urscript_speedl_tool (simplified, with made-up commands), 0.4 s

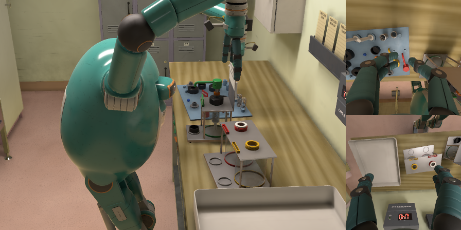R 167 418 1193, 0 100 0, -4 0 100, 126, tips 0 -75 146, 12 74 147, -12 74 147. L 277 676 1818, 1 100 -4, 2 -4 -100, 21, tips 0 20 145, 12 -19 146, -12 -19 147. Base. Camera 868, 0 43 90, 100 0 0

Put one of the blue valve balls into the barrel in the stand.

right: speedl(in_tool([0.000, 0.000, 0.000, 0.00, 0.00, 0.00]), a=5)
right: rq_move(0)
right: set_thumb([0.000, 0.000, 0.000])
right: set_index([0.000, 0.000, 0.000])
right: set_middle([0.000, 0.000, 0.000])
left: speedl(in_tool([-0.076, -0.232, 0.125, 0.03, -0.01, 0.00]), a=5)
left: rq_move(212)
left: set_thumb([0.000, 0.000, 0.000])
left: set_index([0.000, 0.000, 0.000])
left: set_middle([0.000, 0.000, 0.000])
set_base([0.000, 0.000, 0.000])
